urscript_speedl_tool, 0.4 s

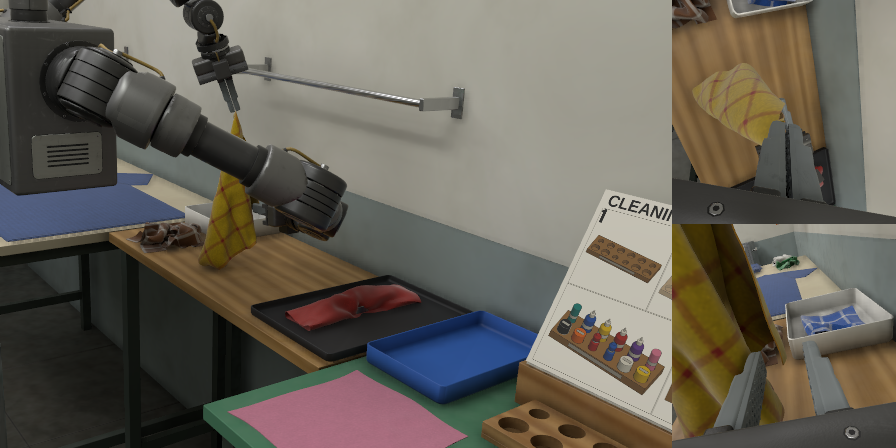R -139 462 1739, -62 11 78, 79 0 62, 32. L -216 234 1752, 30 93 23, 92 -34 18, 1. Base. Camera 598, 1 27 96, 100 -5 0

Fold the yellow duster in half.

speedl(in_tool([-0.001, 0.002, 0.040, 0.00, 0.01, 0.00]), a=5) # right
rq_move(181) # right
speedl(in_tool([0.000, 0.000, 0.000, 0.00, 0.00, 0.00]), a=5) # left
rq_move(255) # left
set_base([0.000, 0.000, 0.000])
